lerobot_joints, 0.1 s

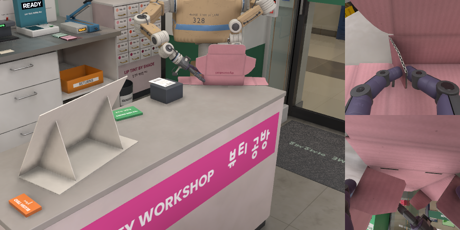R joints 77 30 -89 66 -44 33 -47, 497 -91 34, 3 80 -60, -100 1 -4, 126, tips 0 -72 146, 0 81 142. L joints 103 4 -125 103 -60 -47 -83, 524 108 50, 78 -3 -62, -4 -100 0, 0, tips 0 9 146, 0 -7 146. Torso joints 484. Base. Camera 2619 -376 775, -91 6 -41, 6 100 0
{"right_j1.pos": 77.4, "right_j2.pos": 30.2, "right_j3.pos": -88.8, "right_j4.pos": 66.2, "right_j5.pos": -44.2, "right_j6.pos": 32.6, "right_j7.pos": -47.4, "right_grip.pos": 100, "right_thumb_x.pos": 0.0, "right_thumb_y.pos": -72.4, "right_thumb_z.pos": 146.3, "right_index_x.pos": 0.0, "right_index_y.pos": 81.1, "right_index_z.pos": 141.9, "left_j1.pos": 103.2, "left_j2.pos": 3.5, "left_j3.pos": -124.7, "left_j4.pos": 103.3, "left_j5.pos": -60.1, "left_j6.pos": -47.5, "left_j7.pos": -82.5, "left_grip.pos": 0, "left_thumb_x.pos": 0.0, "left_thumb_y.pos": 8.7, "left_thumb_z.pos": 145.9, "left_index_x.pos": 0.0, "left_index_y.pos": -6.9, "left_index_z.pos": 146.1, "t1.pos": 483.6, "forward.pos": 0.0, "left.pos": 0.0, "turn_left.pos": 0.0}

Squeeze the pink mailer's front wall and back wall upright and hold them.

{"right_j1.pos": 77.1, "right_j2.pos": 30.1, "right_j3.pos": -88.9, "right_j4.pos": 65.9, "right_j5.pos": -44.0, "right_j6.pos": 32.6, "right_j7.pos": -47.7, "right_grip.pos": 100, "right_thumb_x.pos": 0.0, "right_thumb_y.pos": -75.8, "right_thumb_z.pos": 145.8, "right_index_x.pos": 0.0, "right_index_y.pos": 73.1, "right_index_z.pos": 146.4, "left_j1.pos": 103.0, "left_j2.pos": 3.6, "left_j3.pos": -124.9, "left_j4.pos": 103.0, "left_j5.pos": -59.5, "left_j6.pos": -47.2, "left_j7.pos": -83.1, "left_grip.pos": 0, "left_thumb_x.pos": 0.0, "left_thumb_y.pos": -2.1, "left_thumb_z.pos": 140.8, "left_index_x.pos": 0.0, "left_index_y.pos": 4.6, "left_index_z.pos": 141.8, "t1.pos": 483.5, "forward.pos": 0.0, "left.pos": 0.1, "turn_left.pos": 0.0}
